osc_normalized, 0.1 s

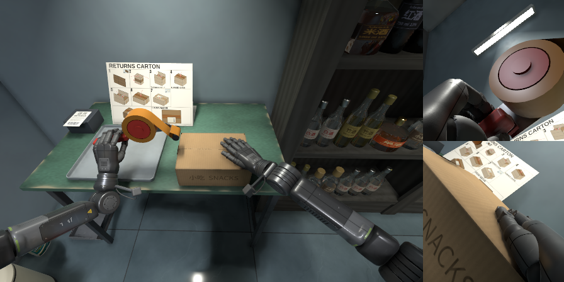R 549 -58 806, 37 27 -89, 72 52 46, 28, tips 51 105 74, 27 144 97, 4 154 102, -18 145 97, -40 123 85. L 563 349 925, 100 0 -5, -5 -4 -100, 14, tips 21 -34 123, 18 -64 125, 3 -61 125, -12 -59 120, -27 -58 109. Base. Head 3 41. Camera 104 7 1364, 72 4 -69, 6 -100 0

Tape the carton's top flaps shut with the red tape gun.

[0.000, 0.000, 0.000, 0.000, 0.000, 0.000, 0.72, 0.000, 0.000, 0.000, 0.000, 0.000, 0.000, 0.000, 0.000, 0.000, 0.000, 0.000, 0.000, 0.000, 0.000, 0.000, 0.000, -0.016, 0.039, 0.034, -0.021, -0.004, 1.00, -0.010, -0.004, 0.001, 0.000, 0.000, 0.000, 0.000, 0.000, 0.000, 0.000, 0.000, 0.000, 0.000, -0.007, 0.000, 0.000, 0.000, 0.000, 0.000, 0.000]
